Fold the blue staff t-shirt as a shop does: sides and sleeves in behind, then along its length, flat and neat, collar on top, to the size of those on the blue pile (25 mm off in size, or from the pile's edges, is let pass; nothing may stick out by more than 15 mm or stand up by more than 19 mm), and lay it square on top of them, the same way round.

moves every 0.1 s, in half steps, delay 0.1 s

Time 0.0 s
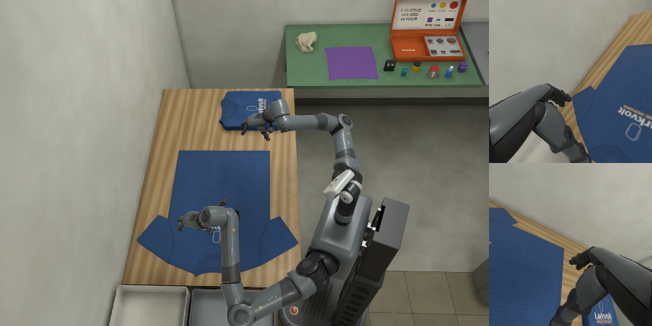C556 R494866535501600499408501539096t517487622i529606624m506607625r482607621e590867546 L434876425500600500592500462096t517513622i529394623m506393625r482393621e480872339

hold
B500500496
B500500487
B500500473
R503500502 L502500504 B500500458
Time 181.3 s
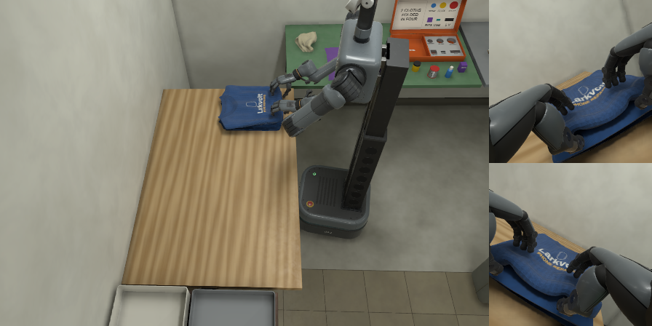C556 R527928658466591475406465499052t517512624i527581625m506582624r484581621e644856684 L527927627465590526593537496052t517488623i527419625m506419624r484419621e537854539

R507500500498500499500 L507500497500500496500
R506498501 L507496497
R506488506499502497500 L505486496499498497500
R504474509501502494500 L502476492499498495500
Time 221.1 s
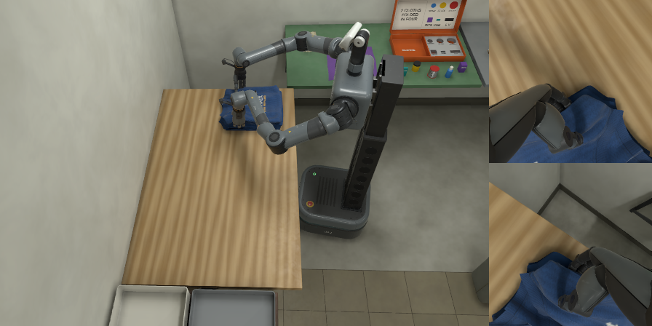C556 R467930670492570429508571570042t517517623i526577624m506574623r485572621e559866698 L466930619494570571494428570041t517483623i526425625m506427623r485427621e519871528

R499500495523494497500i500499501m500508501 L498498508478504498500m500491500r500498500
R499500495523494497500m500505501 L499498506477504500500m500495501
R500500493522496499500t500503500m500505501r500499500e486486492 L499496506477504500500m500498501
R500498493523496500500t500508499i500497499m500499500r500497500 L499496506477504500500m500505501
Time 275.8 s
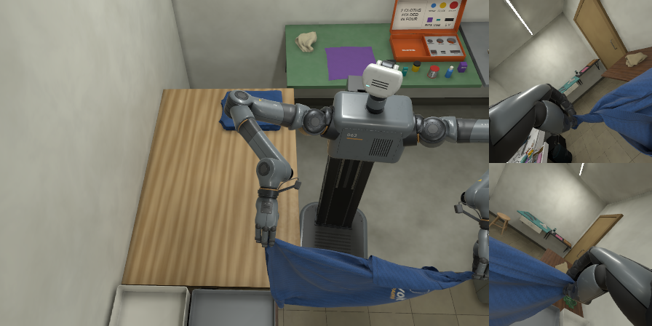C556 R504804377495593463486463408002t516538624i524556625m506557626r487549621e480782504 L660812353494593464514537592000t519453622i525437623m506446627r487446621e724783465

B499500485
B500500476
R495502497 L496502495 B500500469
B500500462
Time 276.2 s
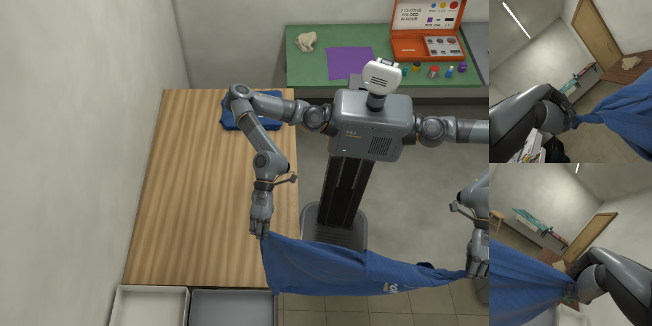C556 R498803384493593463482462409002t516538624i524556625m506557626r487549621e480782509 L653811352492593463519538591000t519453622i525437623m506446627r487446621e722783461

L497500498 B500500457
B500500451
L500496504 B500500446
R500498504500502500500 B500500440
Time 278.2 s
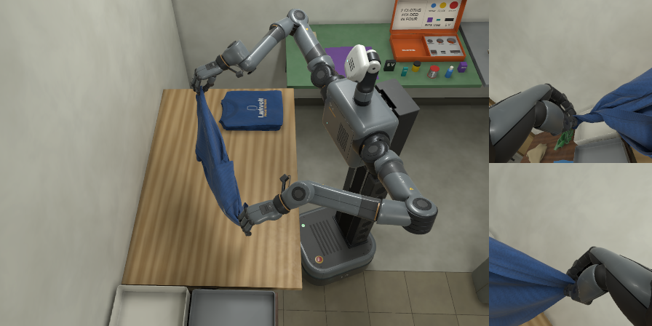C556 R440803548464593489411463473002t514538623i524556625m506557626r487549621e540781622 L485811397464593489589537527000t519453622i525437623m506446627r487446621e616783387

B500500436
R501498498 B500500441
L502500497 B500500447
L502500497 B500500453
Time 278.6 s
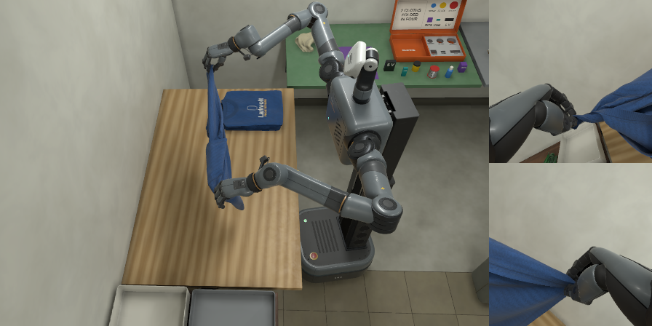C556 R449803578463593496408462491002t514538623i524556625m506557626r487549621e562782633 L465811422463593496592537510000t519453622i525437623m506445627r487446621e591783387

B500500459
R501500498 L502498497 B500500466
R501500498 B500500473
B500500480
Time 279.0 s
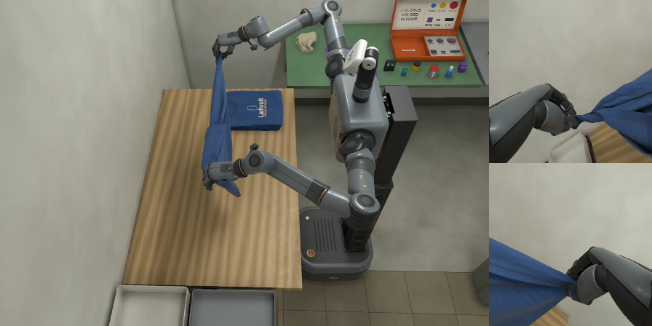C556 R458803596462593500407462501002t514538623i524556625m506557626r487549621e577782638 L455811439463593501593537499000t519453622i525437623m506445627r487446621e575783390

R499498497 B500500487
R499498495 L502500497 B500500494
hold
hold
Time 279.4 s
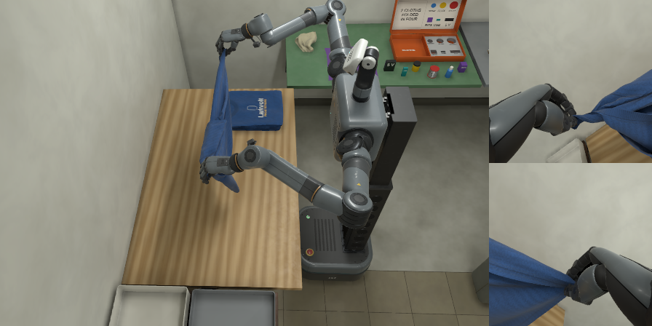C556 R460803601463593502407462505002t514538623i524556625m506557626r487549621e582782639 L453811444463593502593537496000t519453622i525437623m506445627r487446621e570783392

hold
hold
hold
hold
hold
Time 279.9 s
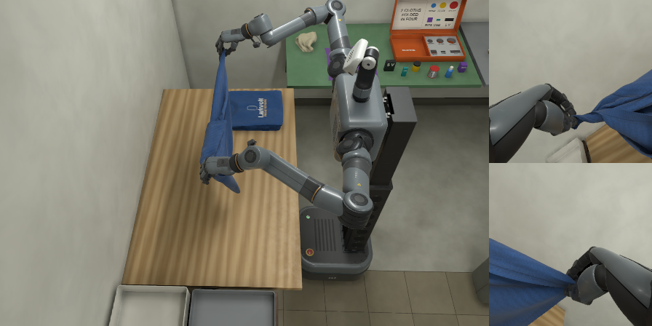C556 R460803601463593502407462505002t514538623i524556625m506557626r487549621e582782639 L453811444463593502593537496000t519453622i525437623m506445627r487446621e570783392

hold
hold
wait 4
R484500495 L486500496
R467500492501500503500 L471500494501500503500
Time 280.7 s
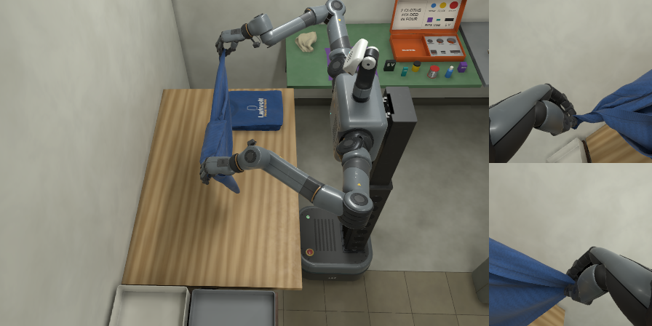C556 R460803601463593502407462505002t514538623i524556625m506557626r487549621e582782639 L453811444463593502593537496000t519453622i525437623m506445627r487446621e570783392

R455502489500500504500 L458502491500500504500
R450504491499500506500 L455502489500498504500
R450502491500498507500 L452502490501498505500
R450502491500498507500 L452500490500500507500
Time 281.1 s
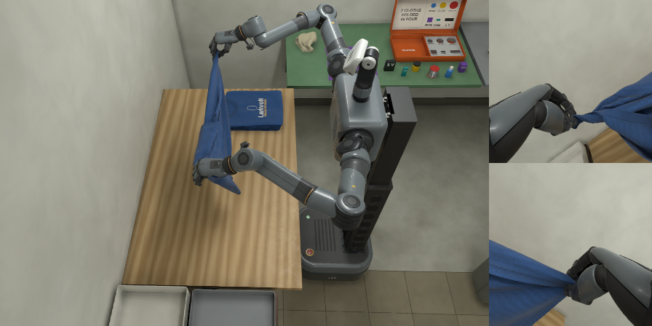C556 R451804599460592501408460504002t513538623i524556625m506558626r487549621e572789639 L445812442461592502592539496000t519453622i525437623m506445627r487446621e564786392

R448504490500500507500 L453500488500500507500
R446506489500500507500 L449502488500498507500
R443508487500498507500 L444504488500498507500
R440512487500498507500 L444504488499498509500
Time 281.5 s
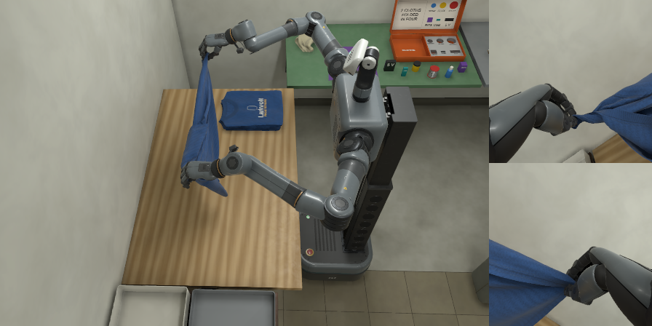C556 R440805596456590501410456503002t513538623i524556625m506558626r487549621e560797637 L435812439456590502590544497000t519453622i525437623m506445627r487446621e556791394

R441514490499498509500 L444504488499498509500
R442512491499500509500 L444506488500498507500
R444516492501500510500e459520478 L446506489500500507500
R444518492501498510500 L445506490499500509500
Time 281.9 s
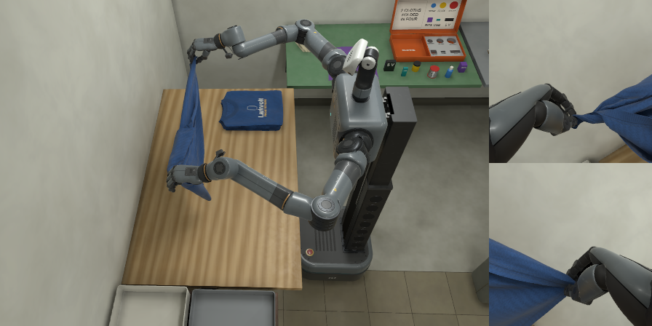C556 R426808594451587501413451502002t513538623i524556625m506558626r487549621e549803632 L422813437452588501588548498000t519453622i525437623m506445627r487446621e548796397

R446520493499498509500 L445508490501498510500e464518521
R446522493499500509500 L448510490501498510500
R448524494501500510500 L448510490499498509500
R451528496501500510500 L448514490499498509500
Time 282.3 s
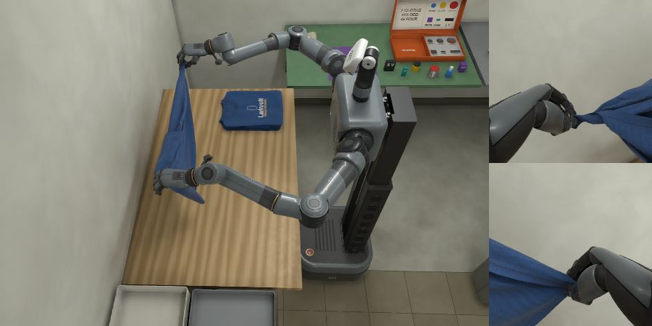C556 R414813592446584501416446501002t514538623i524556625m506558626r487549621e541807627 L410815434447585501585553499000t519453622i525437623m506445627r487446621e540800401

R450538498499500509500 L447520491501498510500
R448548497500500507500 L445530490501500510500
R448556497500500507500 L444542492499500509500
R452562499499500509500 L444550492499500509500
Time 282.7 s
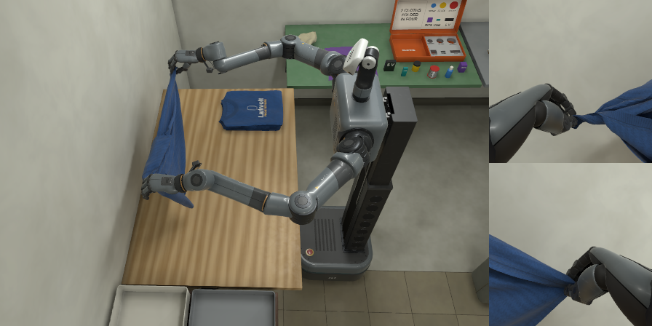C556 R403821591441581501419441501002t514538623i524556625m506558627r487549621e534814620 L398820432442581501581558499000t519453622i525437623m506445627r487446621e532807408

R458568500499500509500 L453554493499500509500
R467568501499500509500 L462554494499498509500
R477564500500500507500 L474554496501498510500
R487562502500502507500 L485554498500500507500
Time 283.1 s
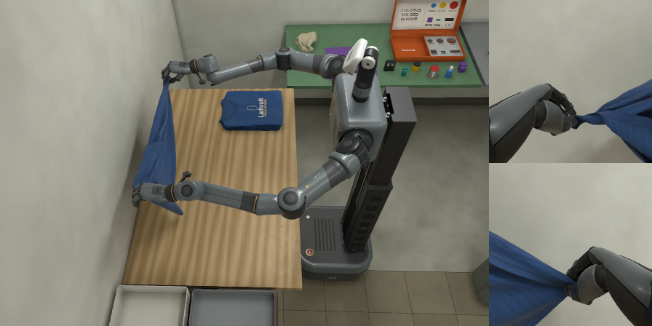C556 R393835590437578500422437500002t514538623i524556625m506558627r487549621e529824610 L387832431437578500578563499000t519453622i525437623m506445627r487446621e525816418

R497558501 L498550496
R504556500500500500500 L507546497501500498500
R512548500499500497500 L514544497
R519548500499500495500 L518544497499500497500
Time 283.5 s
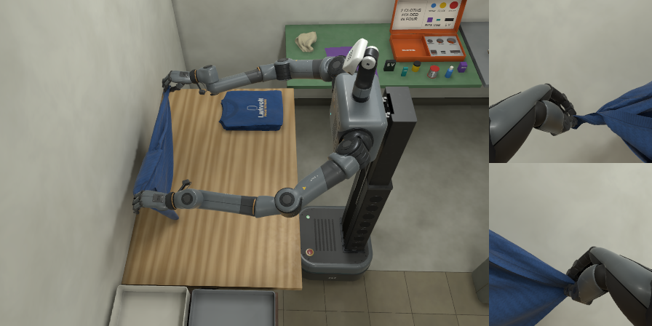C556 R391849590435576501424435500002t514538623i524556625m506558627r487549621e529833604 L385843431436577501577564499000t519453622i525437623m506445627r487446621e524824422

R525546501500500496500 L523542497499500495500
R528544500500500496500e523522516 L527540498
R531540500e524522519 L530538497499500497500
R531538500499500497500 L532536498499500497500
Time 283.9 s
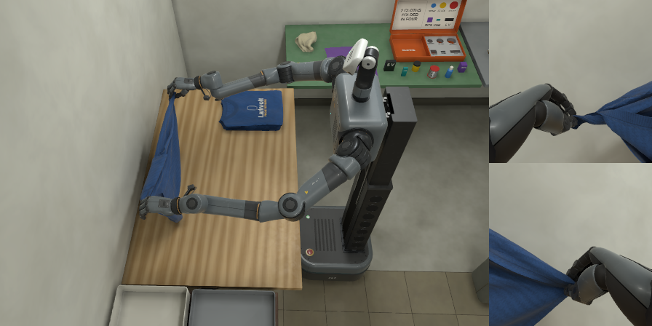C556 R396859590438578501422438501002t514538623i524556625m506558627r487549621e533838606 L390853430438578500578562499000t519453622i525437623m506445627r487446621e527830420

R531534500 L532532498
R528528500501500498500 L529528499502500497500
R517518499 L517516499
hold
